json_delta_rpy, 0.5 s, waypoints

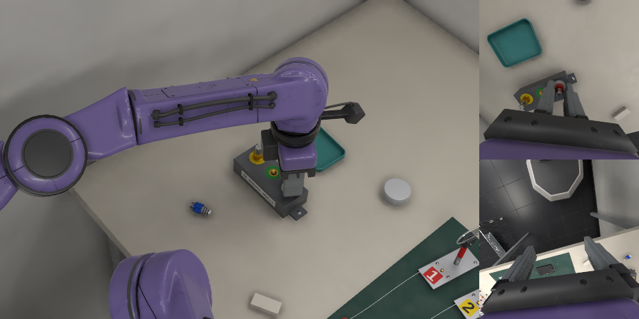R 357 -34 198, 0 0 -100, 0 100 0, 94. L 702 203 51, 6 0 -100, -44 -90 -2, 22. Camera 220 -324 1021, 36 49 -79, 84 -55 4

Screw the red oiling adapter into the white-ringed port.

{"right": {"position": {"x": 0.1, "y": 0.0, "z": -0.1}}, "left": {"position": {"x": -0.3, "y": -0.3, "z": -1.6}, "rotation": {"roll": -2.3, "pitch": 2.0, "yaw": 59.9}}}
